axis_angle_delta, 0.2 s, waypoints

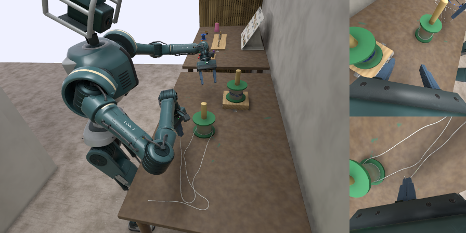R 335 -101 98, 16 0 -99, -56 -82 -9, 0. L 511 274 151, 8 -67 -74, -99 -12 1, 65. Base. Camera 378 -815 765, -7 78 -62, 100 1 -9

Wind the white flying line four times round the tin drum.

right position: 0.2 5.2 -1.8; rotation: 0.22 -0.33 0.92 5.0; gripper: 0.0
left position: 0.0 0.0 0.0; rotation: -1.00 0.06 -0.07 0.1
base: 0.0 0.0 0.0
